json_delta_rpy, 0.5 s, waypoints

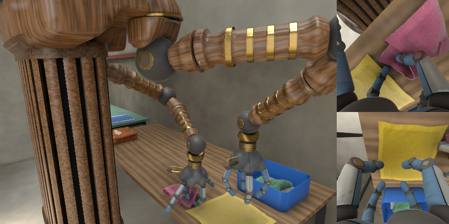R 393 -353 149, 0 0 -100, 77 64 0, 70, tips 0 -45 179, 45 0 179, 0 45 179, -45 0 179. L 346 -110 19, 0 11 -99, 1 99 11, 29, tips 0 25 178, 146 0 158, 0 -24 178, -146 0 157. Base. Camera -314 -770 649, 62 76 -22, 77 -64 -4

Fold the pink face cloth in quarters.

{"right": {"position": {"x": -0.3, "y": 0.7, "z": 0.2}, "thumb": {"thumb_x": 0.0, "thumb_y": 0.6, "thumb_z": 0.1}, "index": {"index_x": -0.1, "index_y": 0.0, "index_z": 0.0}, "middle": {"middle_x": 0.0, "middle_y": 0.5, "middle_z": 0.0}, "ring": {"ring_x": 0.1, "ring_y": 0.0, "ring_z": 0.0}}, "left": {"position": {"x": 0.5, "y": 6.4, "z": -0.3}, "rotation": {"roll": 2.3, "pitch": 0.2, "yaw": -0.1}, "grip": 0.00, "thumb": {"thumb_x": 0.0, "thumb_y": -19.0, "thumb_z": -10.4}, "index": {"index_x": -13.3, "index_y": -0.1, "index_z": 10.0}, "middle": {"middle_x": -0.1, "middle_y": 26.2, "middle_z": -14.0}, "ring": {"ring_x": 13.9, "ring_y": 0.0, "ring_z": 11.7}}, "base": {"forward": 0.0, "left": -0.6, "turn_left": 0.0}}
